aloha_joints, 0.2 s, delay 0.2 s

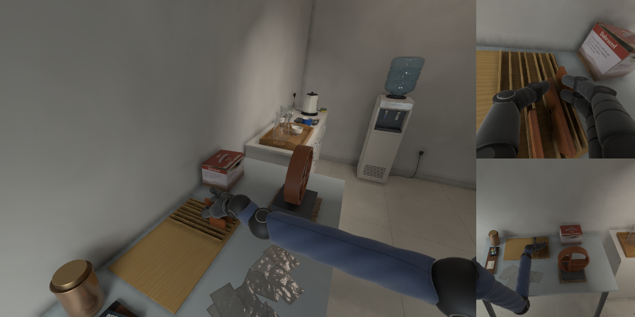R joints -1 21 21 84 15 -41 95, 705 -844 76, 53 -64 -55, -63 -74 25, 20, tips 0 -22 177, 15 20 178, -15 20 178. Torso joints 913. Base. Camera 509 -146 657, 11 -89 -45, -99 -12 0
[-0.013, 0.363, 0.367, 1.461, 0.258, -0.719, 1.653, 0.13, 0.000, -0.022, 0.177, 0.015, 0.020, 0.178, -0.015, 0.020, 0.178, 0.913, 0.000, 0.000, 0.000]

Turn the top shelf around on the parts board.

[-0.007, 0.361, 0.353, 1.408, 0.259, -0.672, 1.671, 0.13, 0.000, -0.022, 0.177, 0.015, 0.021, 0.178, -0.015, 0.021, 0.178, 0.913, 0.000, 0.000, 0.000]
